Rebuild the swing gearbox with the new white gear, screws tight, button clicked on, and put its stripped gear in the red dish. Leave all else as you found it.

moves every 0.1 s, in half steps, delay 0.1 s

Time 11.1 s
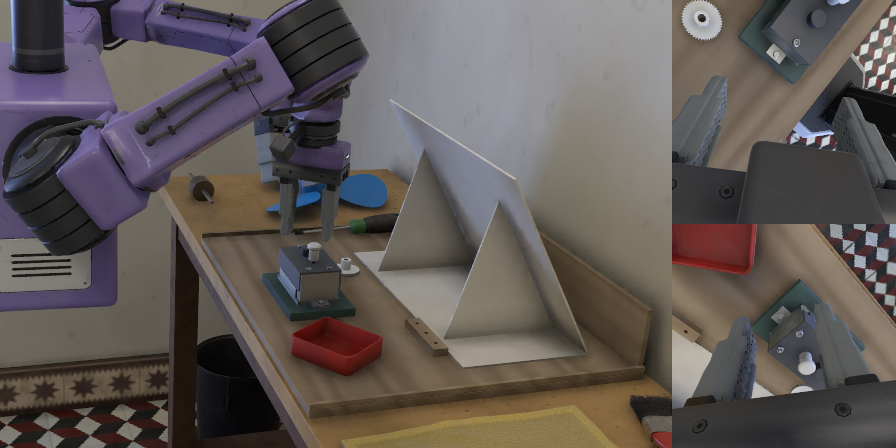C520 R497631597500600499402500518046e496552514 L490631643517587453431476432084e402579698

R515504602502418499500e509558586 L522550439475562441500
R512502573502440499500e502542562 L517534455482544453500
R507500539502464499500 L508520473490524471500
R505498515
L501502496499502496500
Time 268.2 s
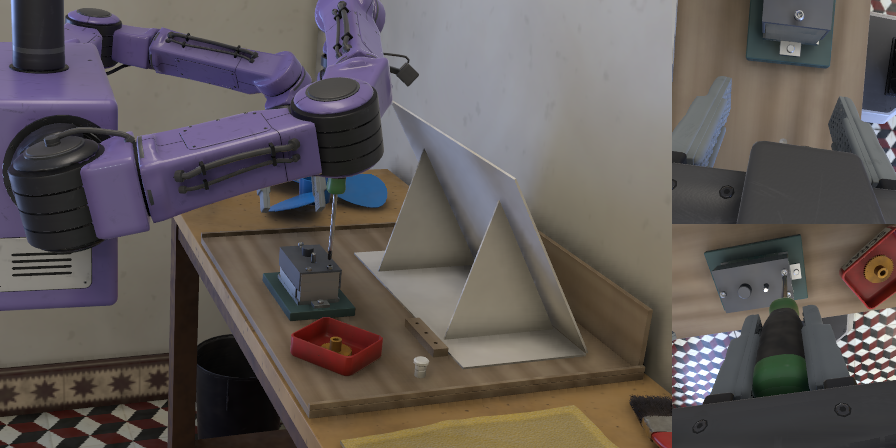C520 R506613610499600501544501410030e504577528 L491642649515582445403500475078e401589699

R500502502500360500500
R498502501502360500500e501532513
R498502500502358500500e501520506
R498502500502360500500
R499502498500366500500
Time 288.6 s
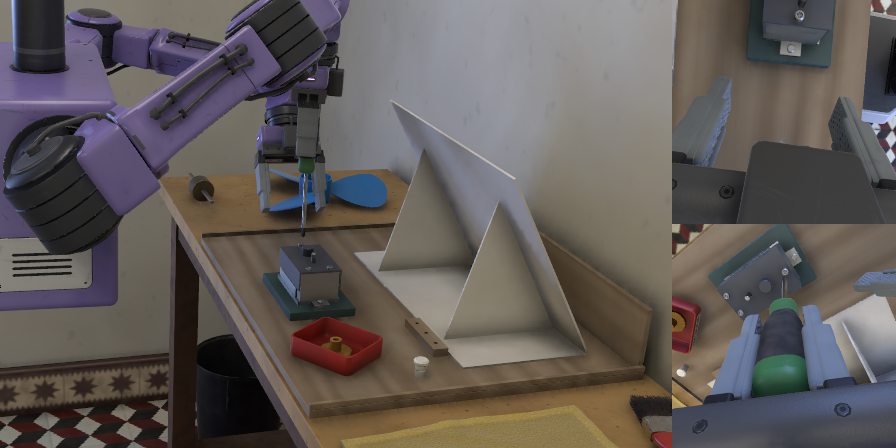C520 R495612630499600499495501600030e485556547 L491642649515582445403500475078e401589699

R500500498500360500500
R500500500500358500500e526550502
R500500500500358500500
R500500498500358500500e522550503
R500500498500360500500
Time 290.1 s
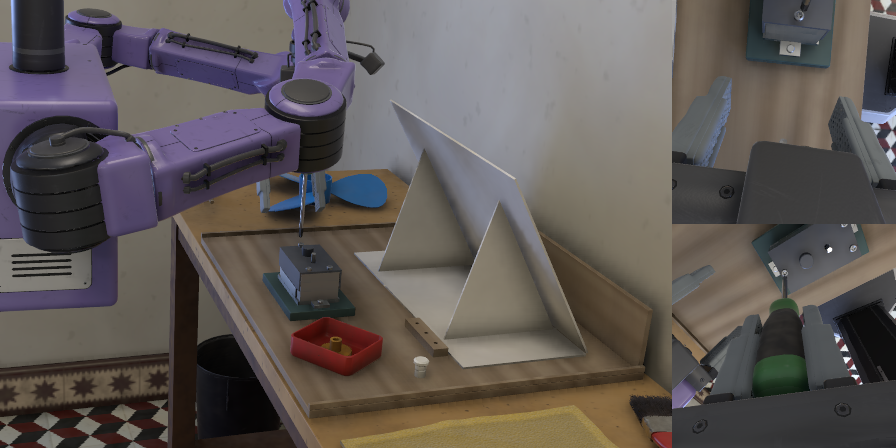C520 R495613630500600500511500401030e494581549 L490642649515582445403500475078e401589699

R500500502502358500500e500500500
R498502500502358500500e500500498
R498500500500358500500e498502500
R498502500500360500500e499502504
R500502500500360500500e499502506
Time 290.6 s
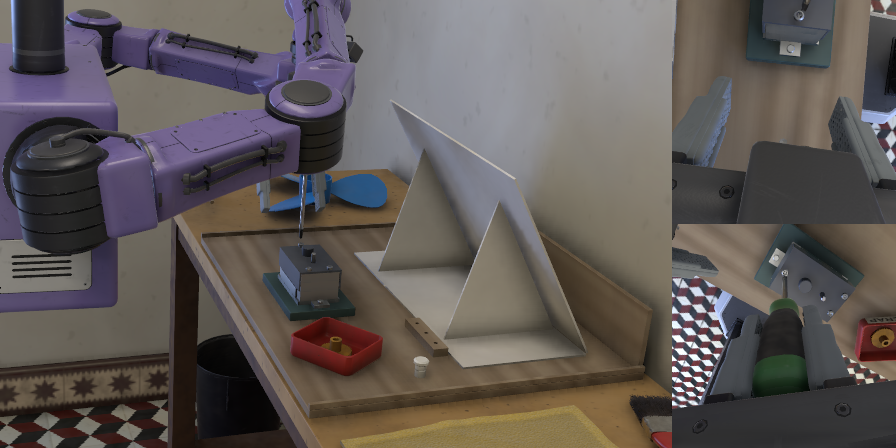C520 R495613630499600500596501472030e494581550 L491642649515582445403500475078e401589699

R498502500502358500500
R498502500502358500500
R498500500500366500500
R498500500500406500500
hold
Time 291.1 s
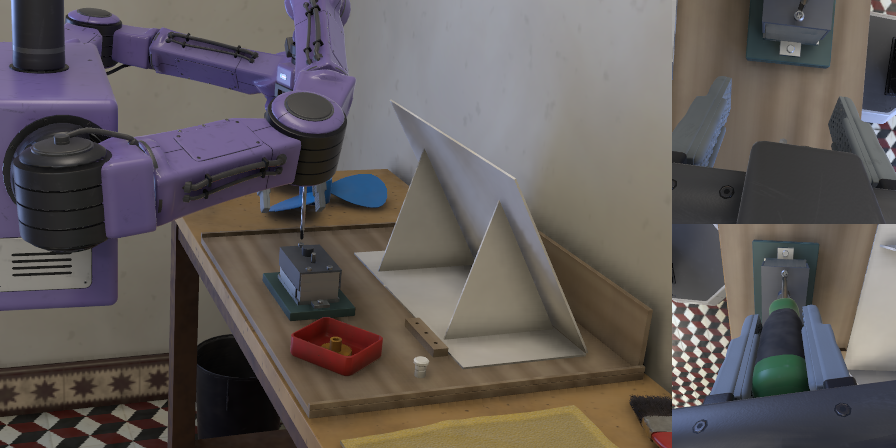C520 R495613630499600500579501561030e494585551 L491642649515582445403500475078e401589699

R500500500
R500500498500498500500
hold
hold
R500502500
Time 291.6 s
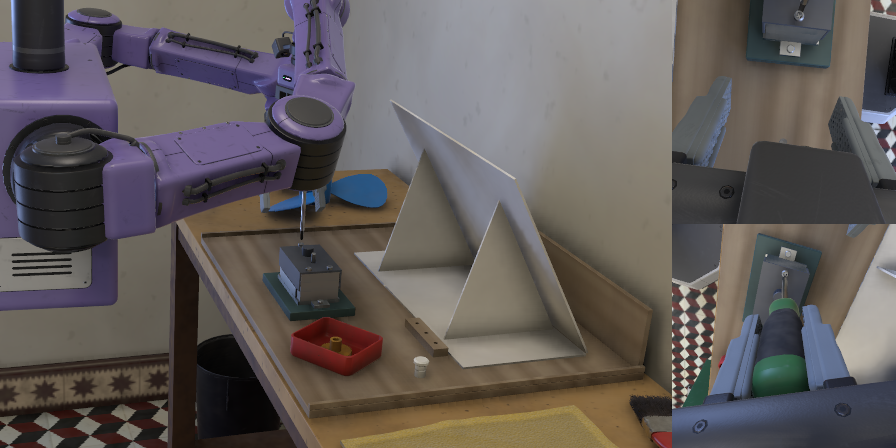C520 R495613630499600500571501570030e494587551 L491642649515582445403500475078e401589699

R498506500500500498500
R498512500
R499518498500508498500
R500514498500548500500e504502491
R502508499500594500500e505478489
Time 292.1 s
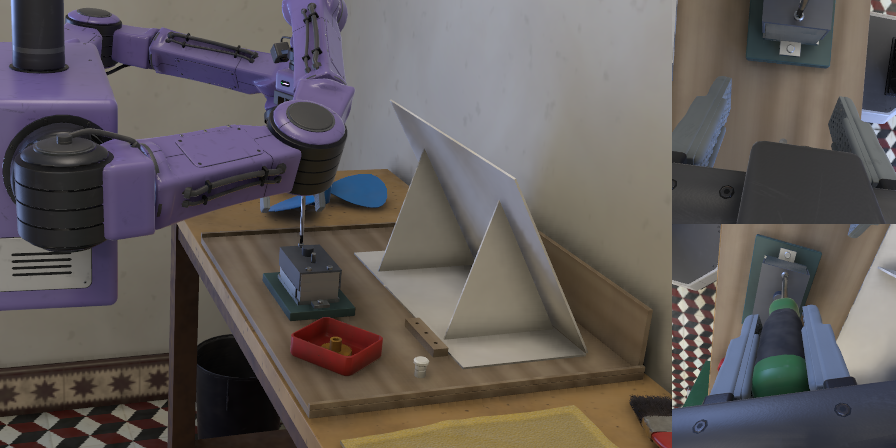C520 R494616630500600501576500565030e494588551 L490642649515582445403500475078e401589699

R502506499498630500500e503460486
R502506500496642499500
R502506499496644499500e498450491
R502506499496644501500
R503506497498644501500
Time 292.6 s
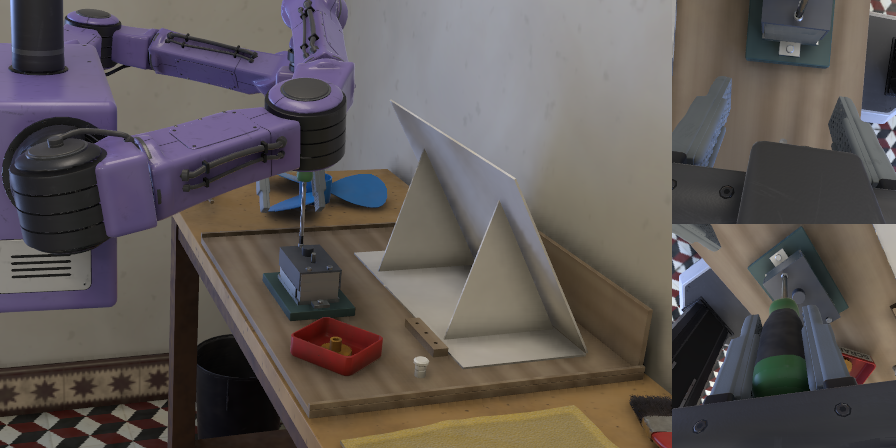C520 R495616631500600501598500480030e495580548 L490642649515582445403500475078e401589699

R503506497498644501500e489448493
R501506496498646501500
R500506498496646501500e482454496
R499506498496644501500
R499506498496644501500e479458503
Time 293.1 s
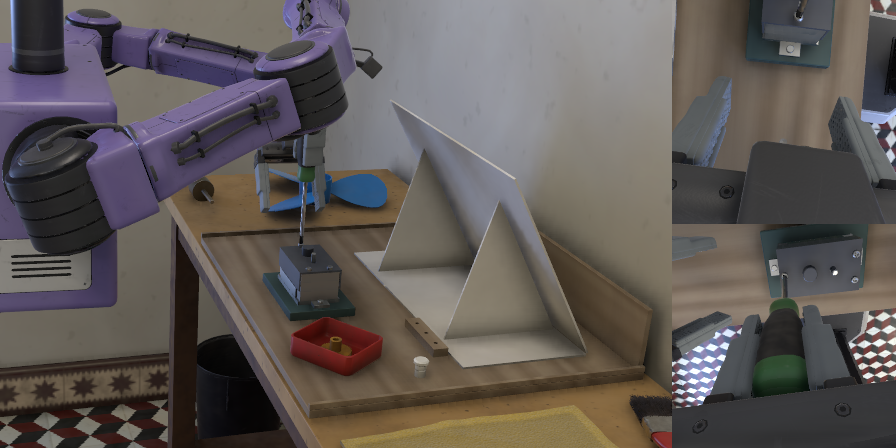C520 R495616630500600501528501404030e493569546 L490642649515582445403500475078e401589699

R497506497498644501500
R497506497498644501500
R497506497498644501500e470456503
R496506499498644501500
R496506499498646501500
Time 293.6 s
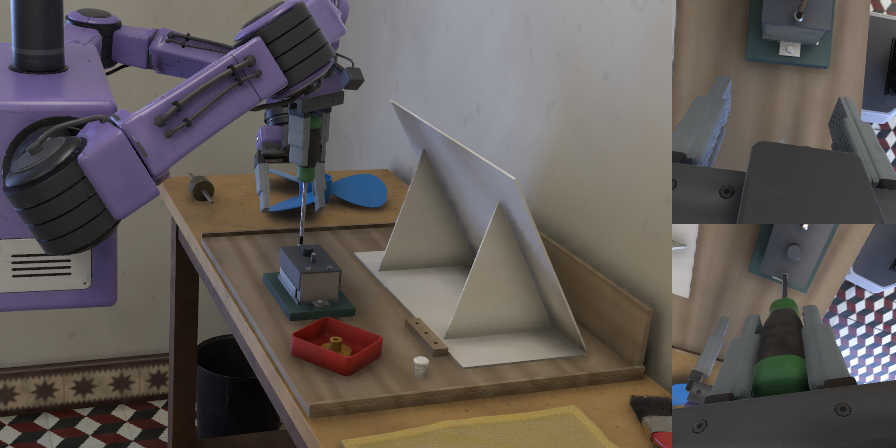C520 R495616630500600500429500430030e488559546 L490642649515582445403500475078e401589699

R496506499498646500500e463462510
R498506500500646500500
R498506501500644500500e473478508
R498506501500644500500e484490507
R500506502500644500500e495500503
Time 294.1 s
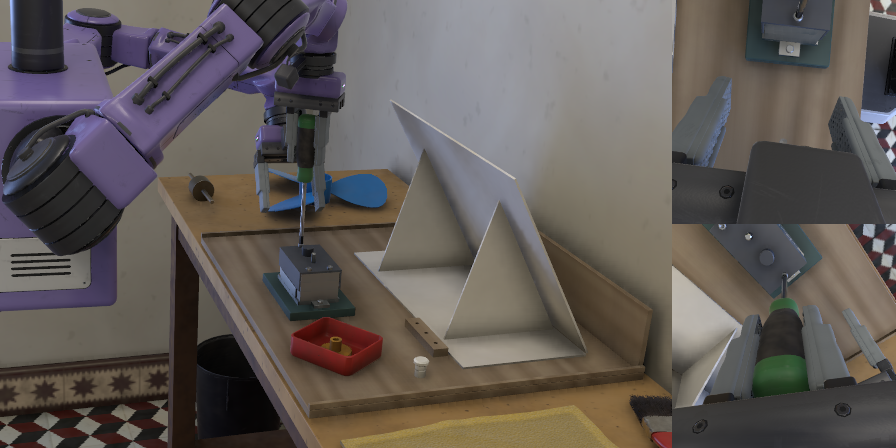C520 R494616630500600500408500540030e480551548 L490642649515582445403500475078e401589699

R500506502500644500500e498500501
R500506502500644500500e498500501
R500506502500644500500e502502500
R500506500500646500500e502502500
R502506500500646500500e502502500
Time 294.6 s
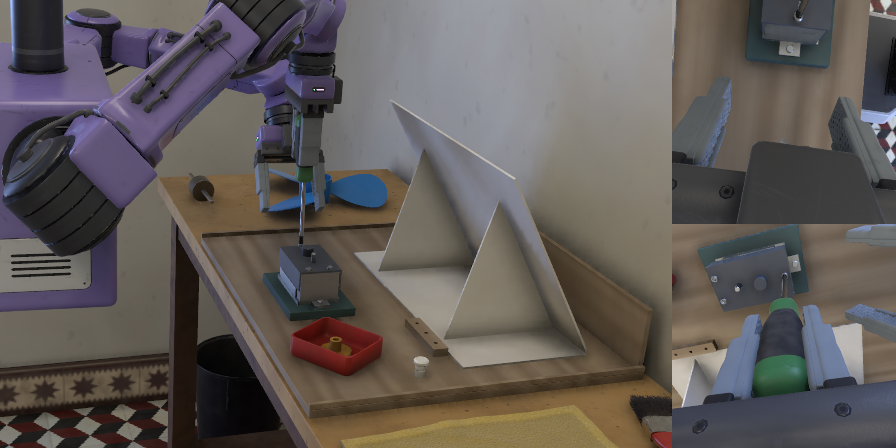C520 R494616630500600500481500598030e479550548 L490642649515582445403500475078e401589699

R502506500500644500500e500500502
R502506500498644500500e499502504
R502504500498634500500e500502502
R502490500498588500500
R500478498498526500500
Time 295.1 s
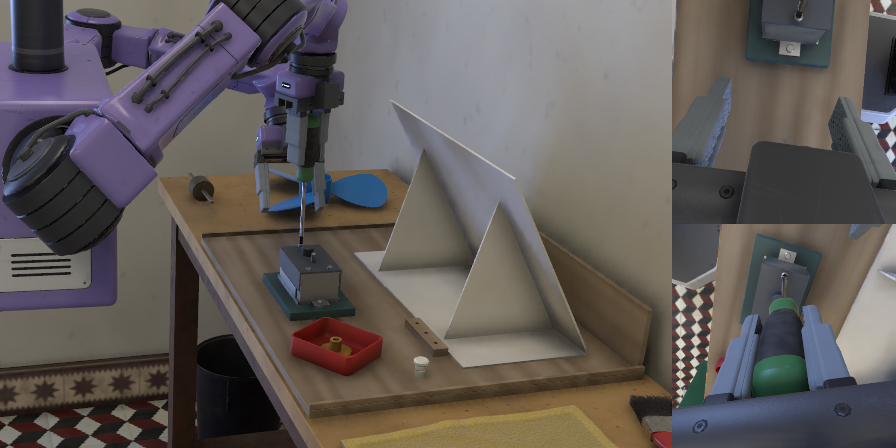C520 R494616630499600500576500565030e479551548 L490642649515582445403500475078e401589699

R500476498498452500500
R497484497500402500500e525518491
R498496500500370500500e535532490
R500500498500362500500
R500500498500360500500e534540494
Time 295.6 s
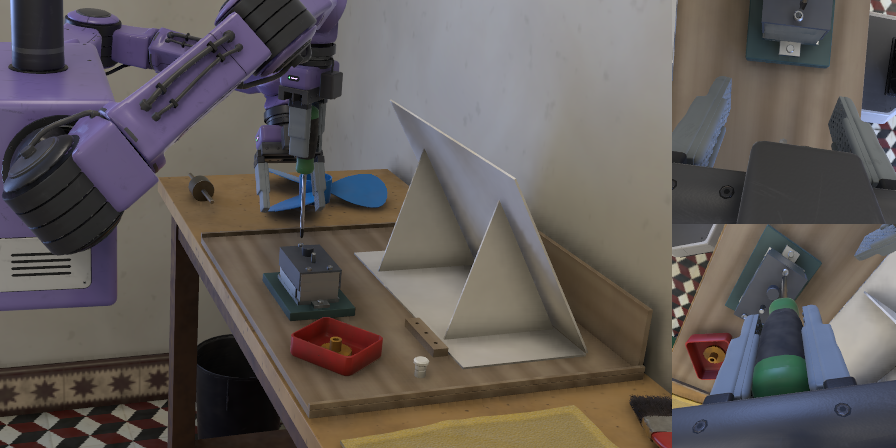C520 R494613630500600500536500593030e482553547 L490642649515582445403500475078e401589699

R500500498500360500500
R499500498500358502500e532546495
R500500498500358502500
R500500498500358502500e527548500
R502500499500360500500
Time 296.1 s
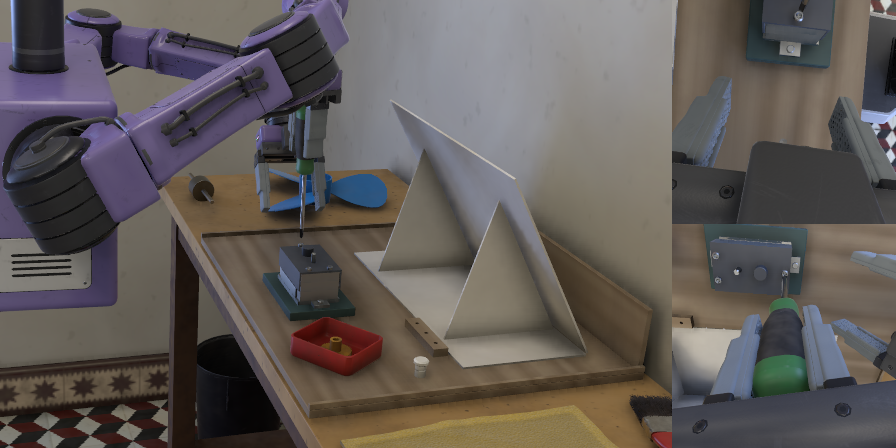C520 R494613630500600500436500577030e489562546 L490642649515582445403500475078e401589699

R500500498500360500500e522554503
R500500498500360500500
R500500500500360500500e514556509
R502500500500358500500
R502500500500358500500e507552514
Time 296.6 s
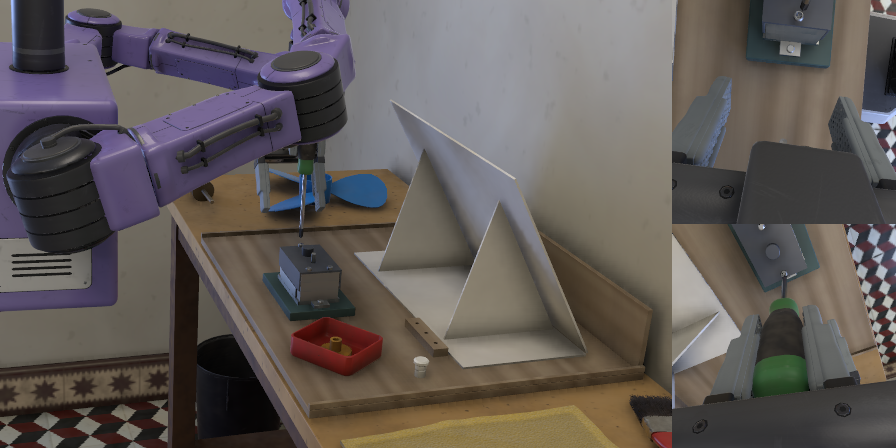C520 R495613630500600500402500481030e493572547 L491642649515582445403500475078e401589699

R502500500500358500500
R500500500500360500500e502532511
R500500502500360500500e499514506
R500498500500360500500e499504504
R500500502500360500500e499500498
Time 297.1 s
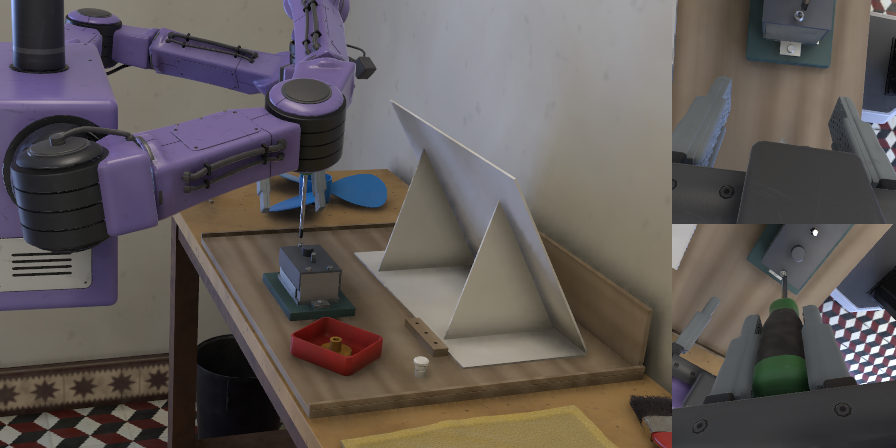C520 R495613630500600499470499405030e494581549 L491642649515582445403500475078e401589699

R500500500500360500500e500498500
R500502500500360500500e500498498
R500500500500358500500e501498496
R498502501502358500500e501502502
R498500501500358500500e500504500
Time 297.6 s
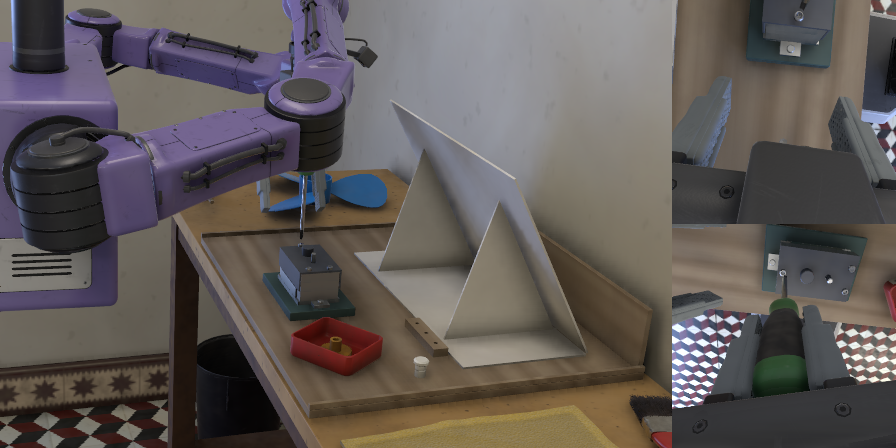C520 R495613630501600500576499435030e494581549 L490642649515582445403500475078e401589699

R498500500500360502500e500506502
R498502500500358500500e500504498
R498502500500358502500
R498502500500358500500
R498502500500368502500
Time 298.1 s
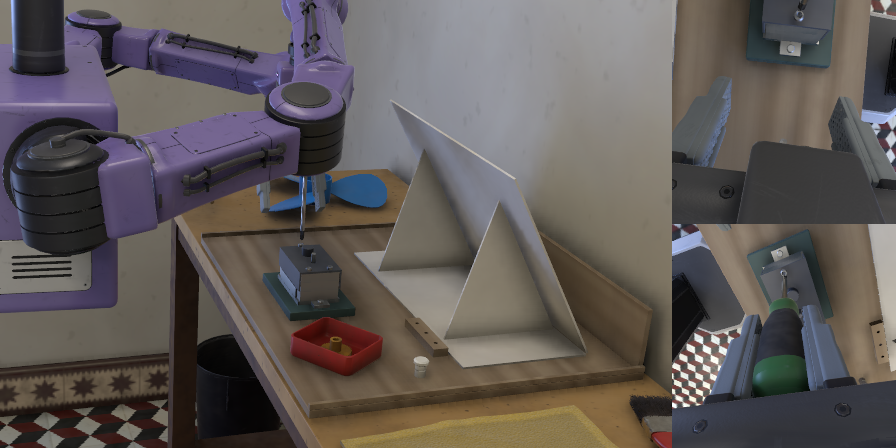C520 R495613630500600500597500525030e494582550 L491642649515582445403500475078e401590699

R498502500500406500500
hold
hold
hold
R500498498500500500500
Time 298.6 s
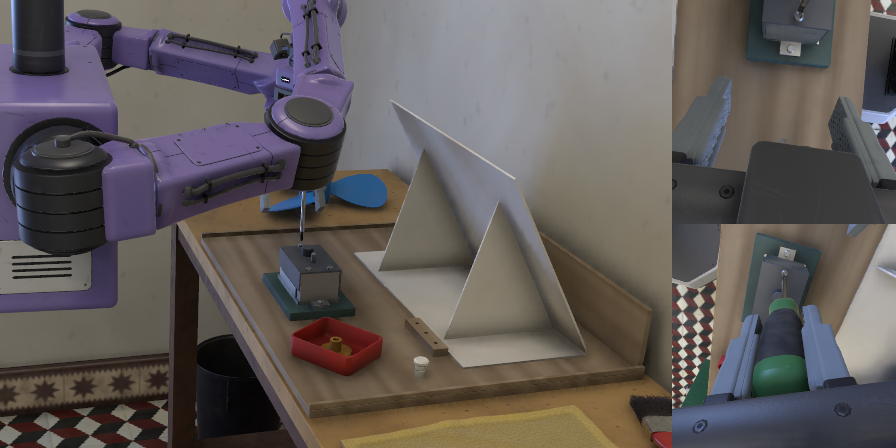C520 R494614630500600500571500570030e494587551 L490642649515582445403500475078e401590699

hold
R502500500
R500504500
R500512500
R500518500500506500500
R500516500500546500500e504504493
R502508500500594500500e504480491
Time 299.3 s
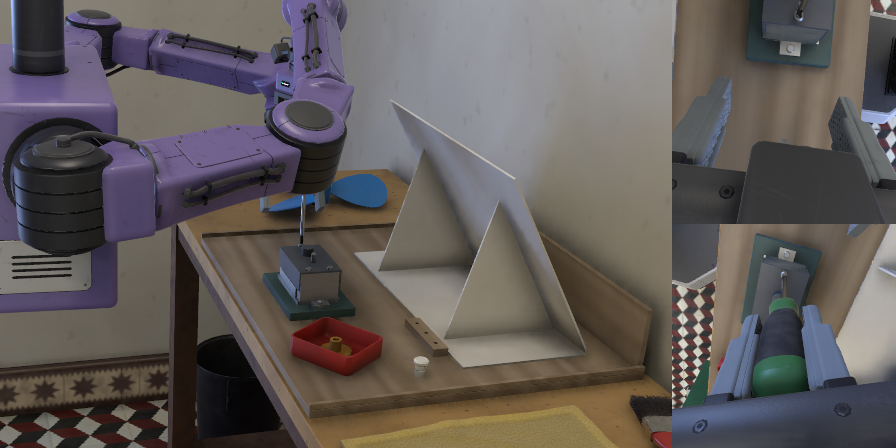C520 R494616630500600500576500565030e494588551 L490642649515582445403500475078e401589699

R502504499500630500500e506460485
R504504499498642500500
R502504499498644501500e499450485
R502504499498644501500
R502504499498644500500e494456492
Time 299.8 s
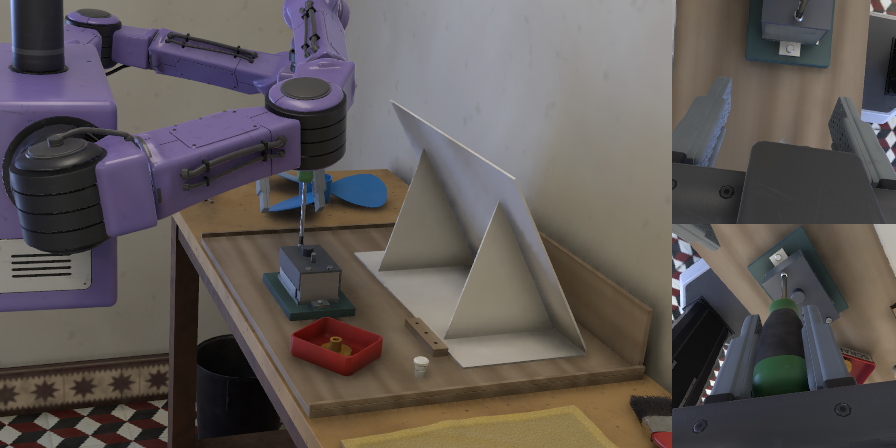C520 R495616630500600501595501470030e495578548 L490642649515582445403500475078e401589699

R500504498498644500500
R500504498498644501500
R500504498498644501500e485450494
R500504498498644501500
R499504498498644501500e482458498
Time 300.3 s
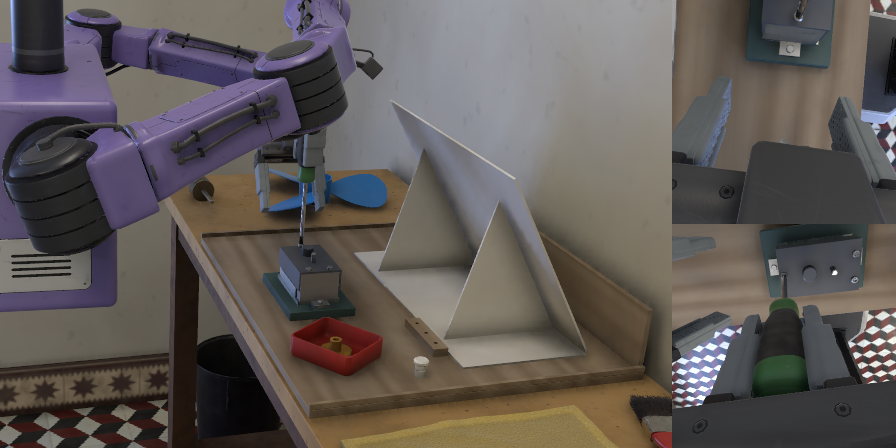C520 R495616630500600501528501404030e493569546 L490642649515582445403500475078e401589699

R499504498498644500500
R497504497498642500500
R498504500500642502500e472456504
R498504500500642502500
R498504500500644502500
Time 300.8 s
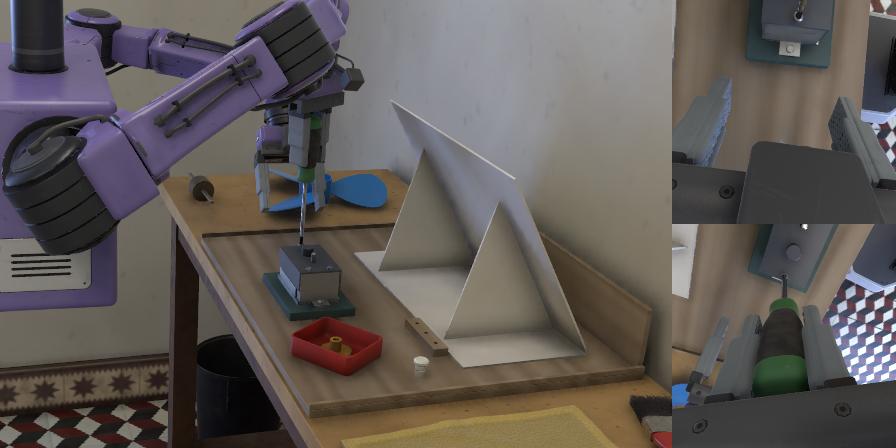C520 R495616630500600501429500430030e488559546 L490642649515582445403500475078e401589699

R496506499500644500500e463460508
R496504501498644500500
R498504501498642500500e471476510
R498504501500642500500e482486508
R498504501500642500500e493494503
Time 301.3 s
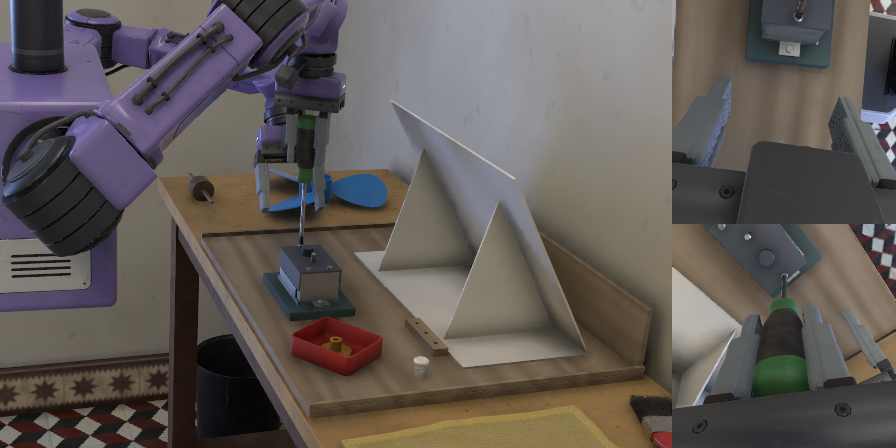C520 R494616630500600500405500530030e480551547 L490642649515582445403500475078e401589699

R500504502500644500500e500502502
R500504502500644500500e501502502
R500504502500644500500e500502502
R500504502500642500500e501502502
R501504502500642500500e501504502
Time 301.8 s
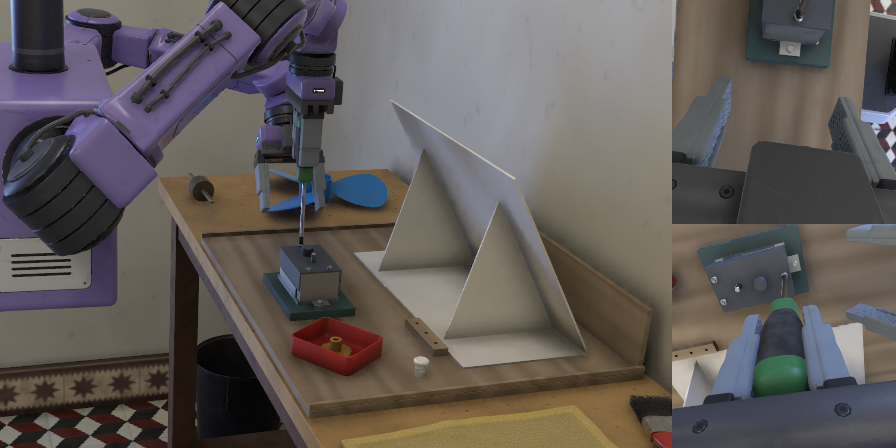C520 R494616630500600500482500598030e479550548 L490642649515582445403500475078e401589699

R501504502500642500500e501504502
R502504500500644500500e499502504
R502502500499634498500e497500503
R500490500499586498500
R500478500499524498500
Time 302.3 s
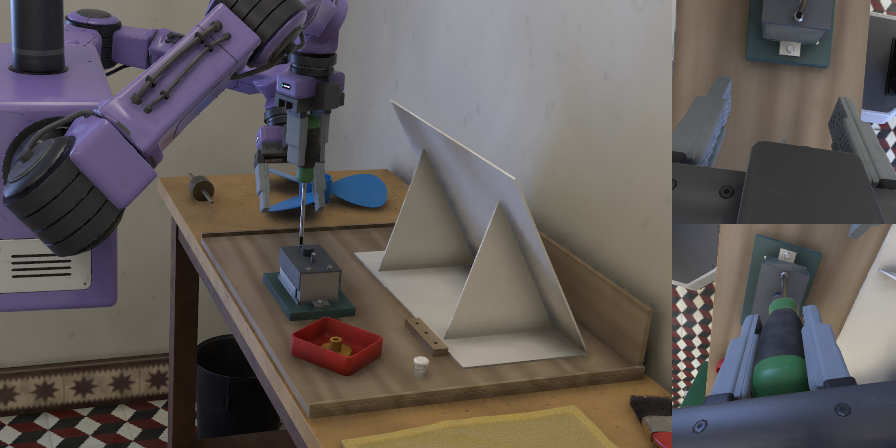C520 R494616630499600500577500564030e479551548 L490642649515582445403500475078e401589699

R500476498500450500500
R499484498500400500500e527520492
R499496498500370500500e537534490
R500498498500360500500
R500500498500358500500e537540492
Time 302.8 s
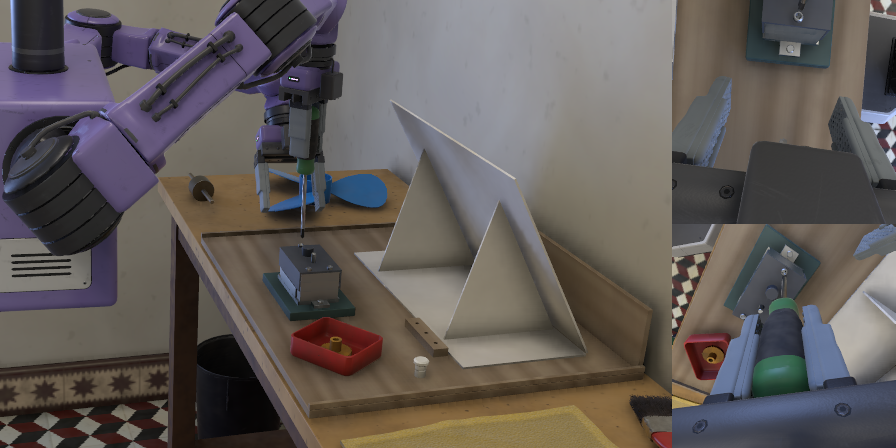C520 R494613630500600500537500593030e482553547 L490642649515582445403500475078e401589699

R499500498500358500500
R499500498500360500500e534544496
R499500498500360500500
R502500499500360500500e527550500
R502500499500360500500
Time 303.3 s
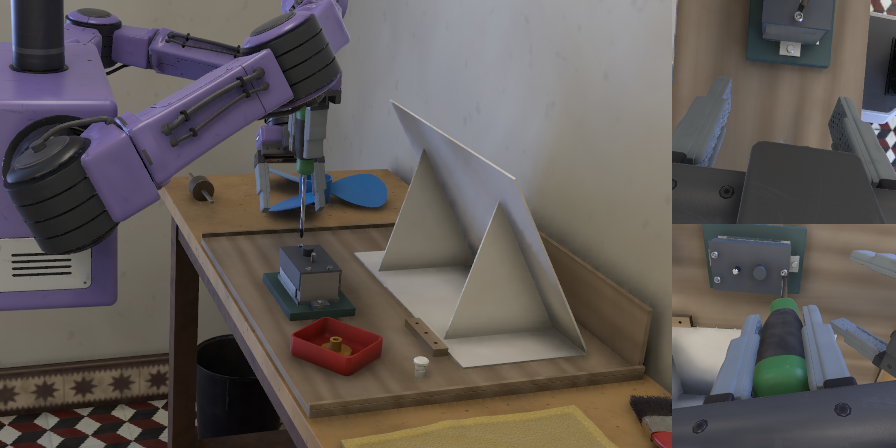C520 R494613630500600500428500569030e491563546 L491642649515582445403500475078e401589699

R502500499500360500500e519550505
R500500498500358500500e517550506
R500500498500358500500
R500500500500358498500e510550509
R502500500500360498500e507552514
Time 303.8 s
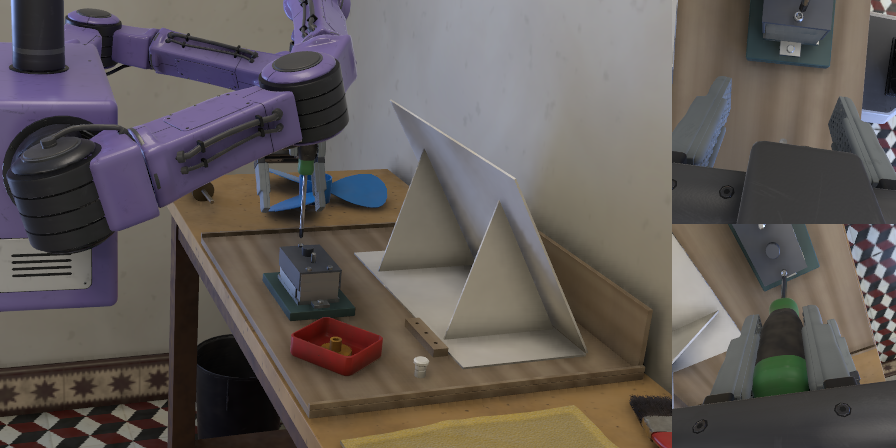C520 R495613630499600500402500480030e494572547 L491642649515582445403500475078e401589699

R500500500500360498500
R502500500500360500500
R500500500500358500500e499516506
R500500502500358500500e497502503
R500500502500360500500e498496501
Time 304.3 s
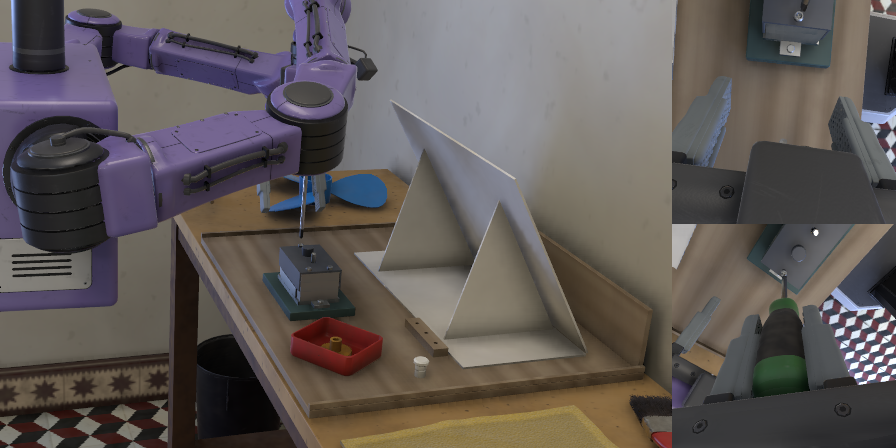C520 R495613630499600500470500405030e495582549 L491642649515582445403500475078e401589699

R500498502500360500500e498498501
R500500502500360498500e499502504
R500502502502358499500e500500498
R500502502502358500500e500500500
R500502500500360500500e500500500
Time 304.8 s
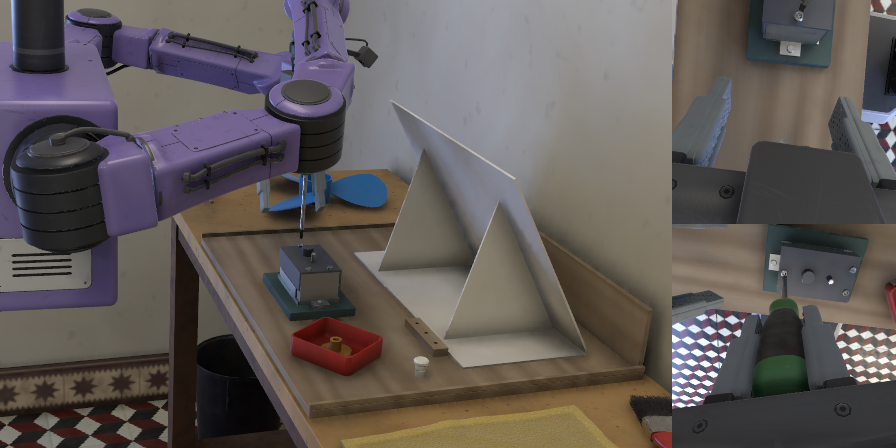C520 R495613630500600500569500428030e494581550 L491642649515582445403500475078e401589699

R498500500500360500500e500502500
R498502500500360500500e500502500
R498502500500358500500
R498502500500358500500
R498502500500366500500
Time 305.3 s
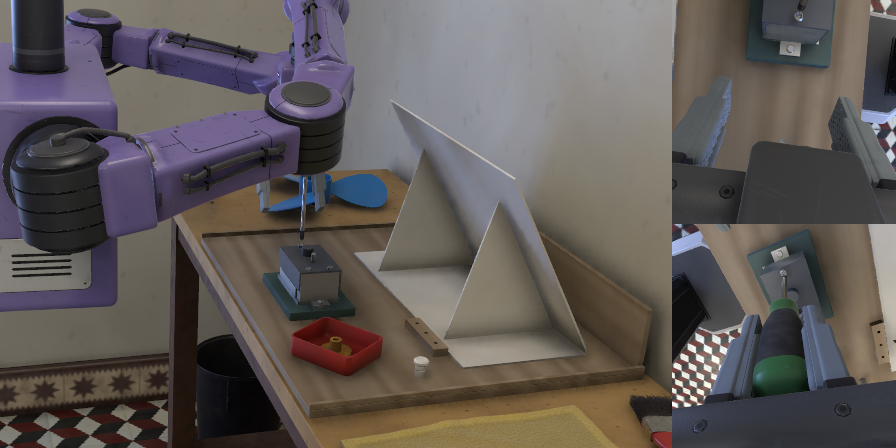C520 R495614630500600500597500525030e494582550 L490642649515582445403500475078e401589699

R498500500500406500500
R498500500500452500500
hold
hold
hold
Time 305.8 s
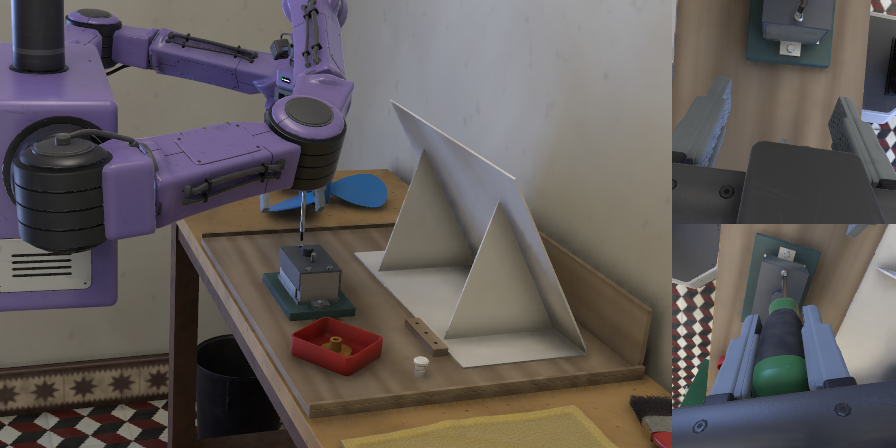C520 R494614630500600500571500570030e494587551 L491642649515582445403500475078e401589699

R500500498
R500504498
R500512498500500498500
R500518498500508498500
R500516500500548500500e503500495
R502508500500594500500e503476495
R502504499498630500500e502460492
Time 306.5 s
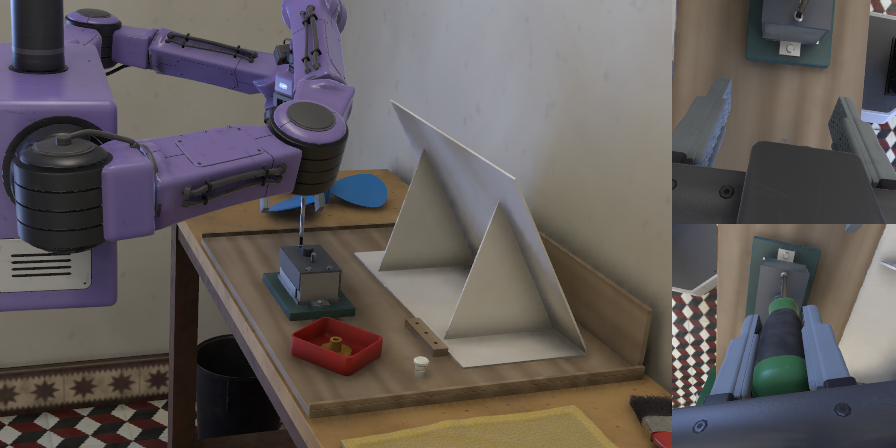C520 R494616630500600501580500559030e495588550 L490642649515582445403500475078e401589699

R502504499498642500500
R502504499498644501500
R502504499498644501500e494448490
R502504499498644501500
R502504499498644500500e489454493
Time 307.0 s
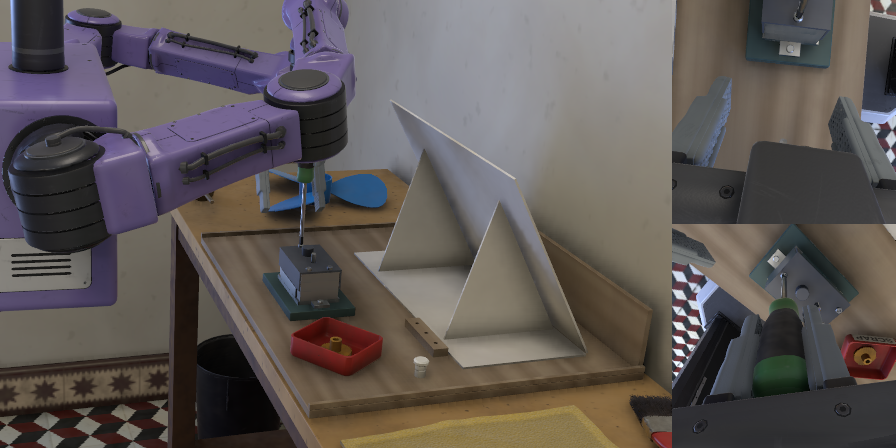C520 R495616630500600501591500459030e495578548 L490642649515582445403500475078e401589699

R500504498498644501500
R501504496498644500500e487454495
R501504496498644501500
R499504498498644501500
R499504498498642501500e475454500
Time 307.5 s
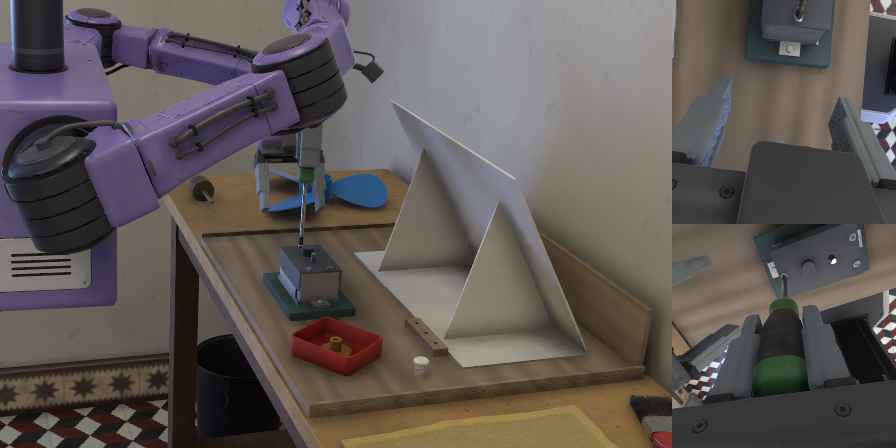C520 R495616630500600501507501400030e492567546 L490642649515582445403500475078e401589699

R497504497498642500500
R497504497498642500500
R498504500498644501500e468458507
R498504500498644501500
R498506500498644501500
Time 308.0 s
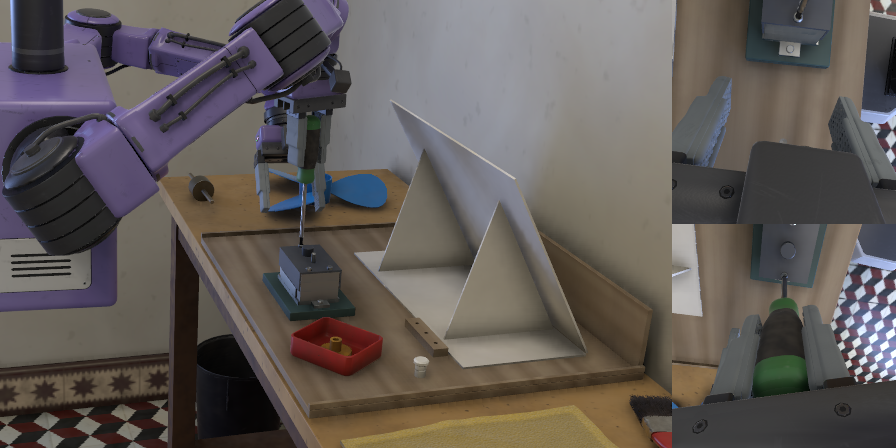C520 R495616630500600501415500447030e486557546 L490642649515582445403500475078e401589699

R496506499500644500500e461464509
R498506500500644500500e469474509
R498504501498644500500e482488508
R500504502498642500500e490494506
R500504502500642500500e500502502
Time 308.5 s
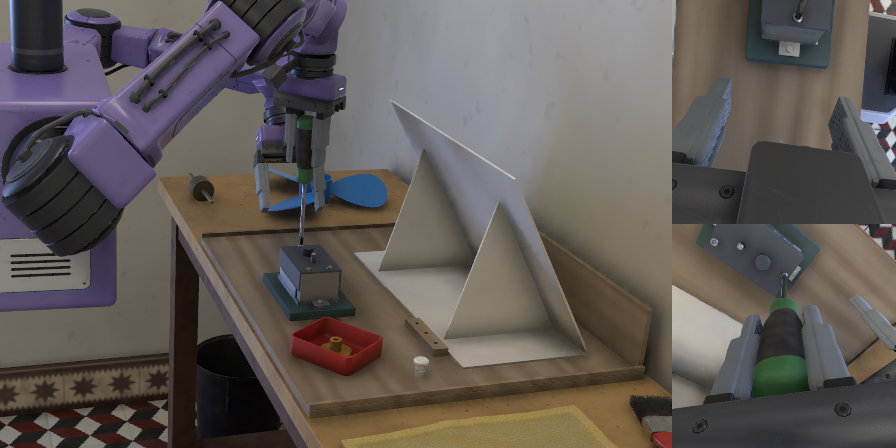C520 R494616630500600500414500551030e479550547 L490642649515582445403500475078e401589699

R500504502500642500500e500502500
R500504500500644500500e500502502
R500504502500644500500e501502502
R500504502500644500500e501502502
R501504502498642500500e500504502
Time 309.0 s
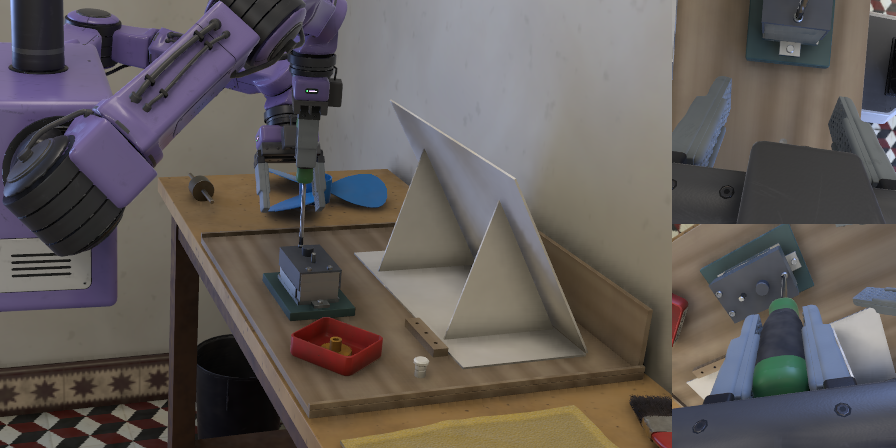C520 R494616630500600500504500600030e479550548 L490642649515582445403500475078e401589699

R502504500500642500500e500502502
R502502500500634500500e501502502
R500490500499588498500
R500478500499526498500
R500476498499452498500
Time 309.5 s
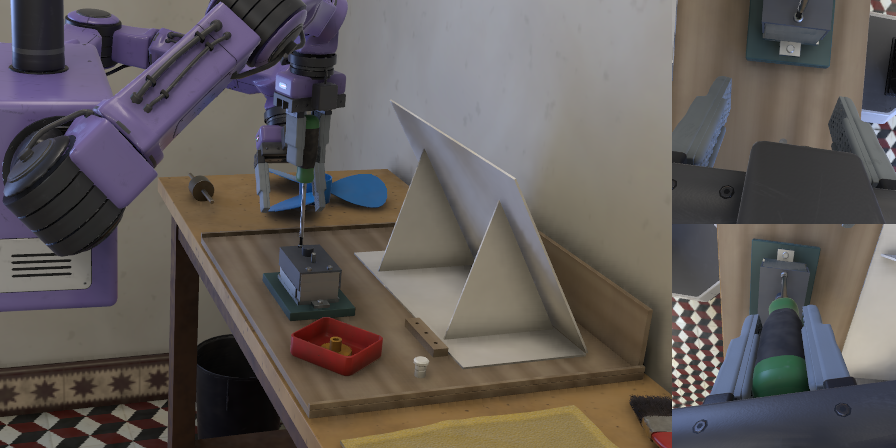C520 R495616630500600500582500558030e479550548 L491642649515582445403500475078e401589699

R499484498500402500500e525518491
R499496498500374500500e537530490
R499500498500368500500
R500500498500366500500e535538492
R499500498500366500500
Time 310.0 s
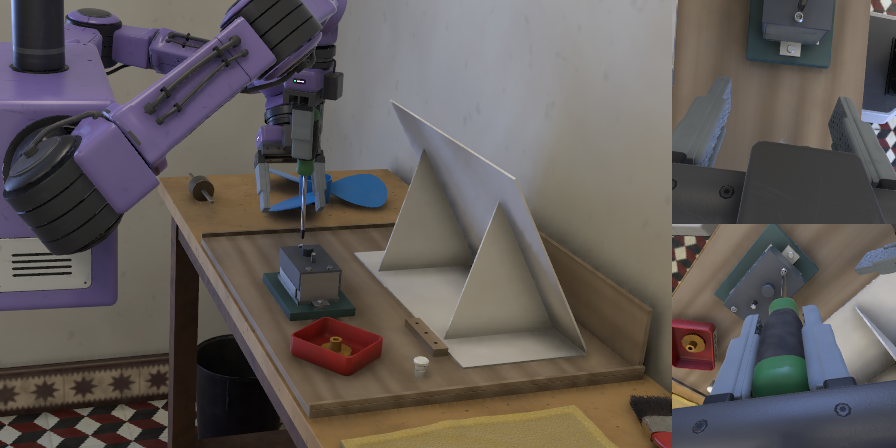C520 R494613630501600500519500598030e484554547 L491642649515582445403500475078e401589699

R500498498500366500500e533546497
R500498498498366500500
R500500498498366500500e527546500
R500500498500366500500
R500502498500364500500e522548501
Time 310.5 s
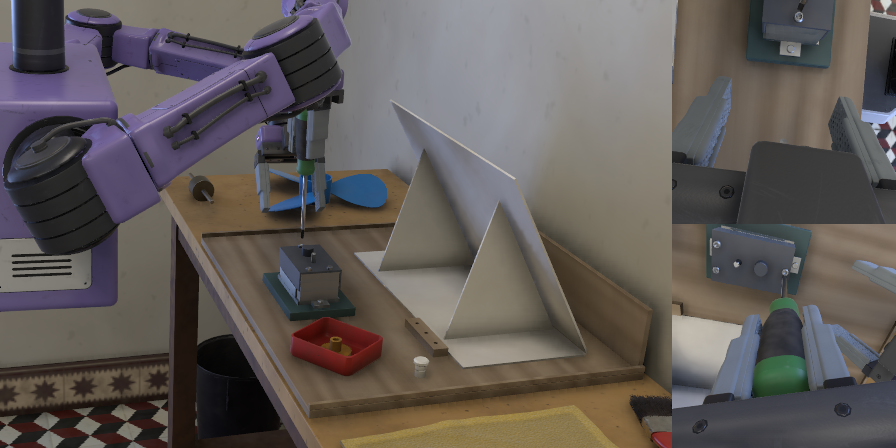C520 R494613630500600500427500568030e490563546 L491642649515582445403500475078e401589699

R502502499500364500500
R500504498500364500500e517554508
R500502500500366500500
R500504500500366500500e510552509
R502504500500374500500
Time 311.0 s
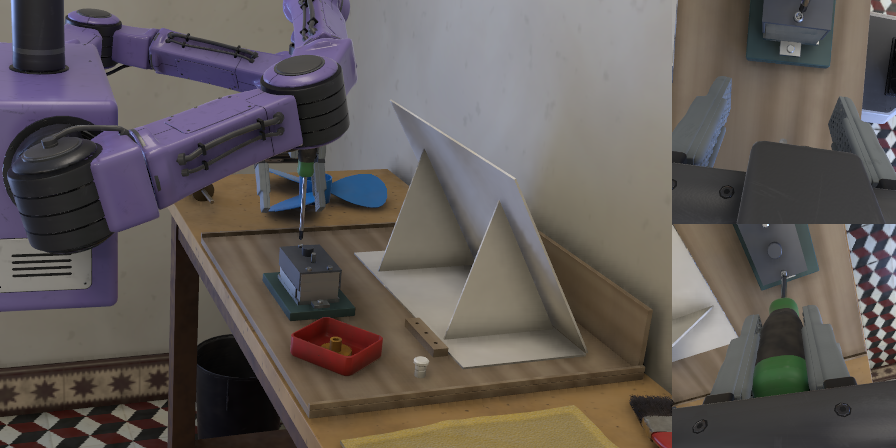C520 R495613629499600500404500472030e494573547 L491642649515582445403500475078e401589699

R500504500500410500500e504538509
hold
hold
hold
R500500500502500499500
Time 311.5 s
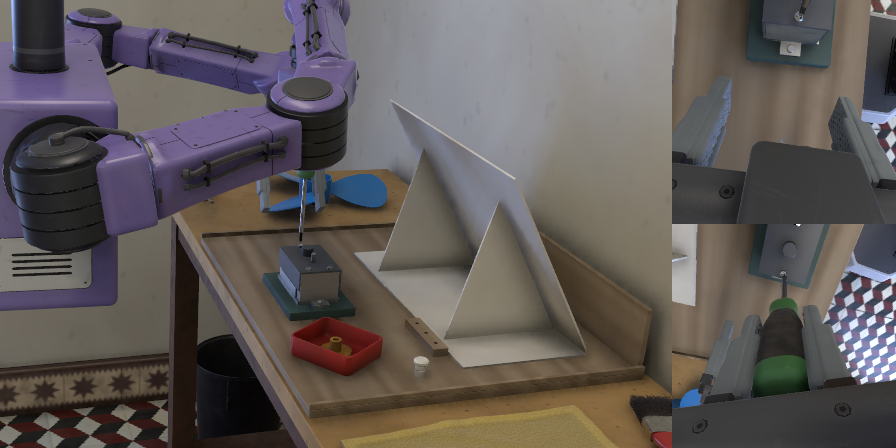C520 R495614630500600500429500430030e495580548 L491642649515582445403500475078e401589699

R502500500
R502500500
R500502500
R500510500
R500516500500508500500
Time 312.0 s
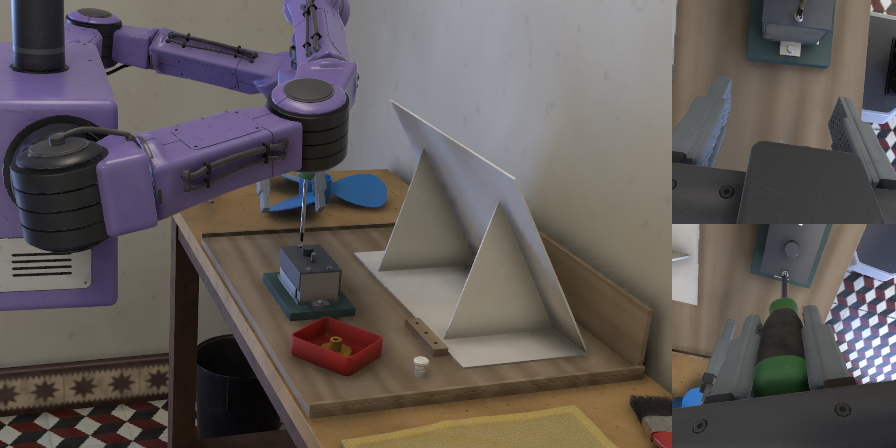C520 R495614630500600501429501430030e495580548 L491642649515582445403500475078e401589699

R500514500500548500500e501494494
R498508500500594500500e497472493
R498504500500630498500e494454488
R498504500500640498500e492450492
R498504501500642500500
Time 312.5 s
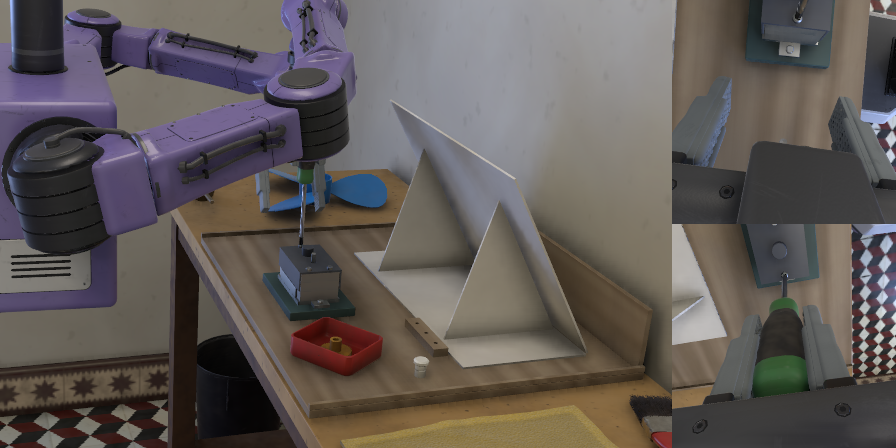C520 R495616629501600501401501488030e495575546 L490642649515582445403500475078e401589699

R500504502500642500500e484450498
R500504502500644500500
R500504502500640500500e479456503
R500504502500624500500
R500504502500606498500e483470504
